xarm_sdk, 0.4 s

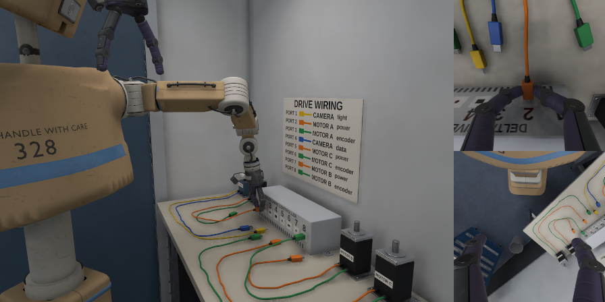R 265 39 1380, 5 0 -100, 0 100 0, 126, tips 0 -74 146, 0 74 147. L 280 620 907, 12 9 -99, -74 67 -3, 11, tips 0 12 145, 0 -15 145. Base. Camera 701 -428 1329, -46 87 -18, 89 46 -2
right.set_servo_cartesian([265.3, 39.2, 1380.0, -180.0, 3.1, 180.0])
right.set_gripper_position(850)
right.move_thumb(0.0, -74.4, 146.1)
right.move_index(0.0, 73.6, 146.7)
left.set_servo_cartesian([280.3, 620.1, 906.7, -178.0, 8.4, -132.2])
left.set_gripper_position(71)
left.move_thumb(0.0, 11.7, 144.9)
left.move_index(0.0, -15.5, 145.5)
base.move(0.0, 0.0, 0.0)

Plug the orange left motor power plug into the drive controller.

right.set_servo_cartesian([265.2, 39.8, 1379.5, -179.9, 3.1, 180.0])
left.set_servo_cartesian([289.6, 630.1, 906.1, -178.0, 8.7, -132.2])
left.set_gripper_position(0)
left.move_thumb(0.0, -21.6, 121.7)
left.move_index(0.0, 34.7, 106.3)
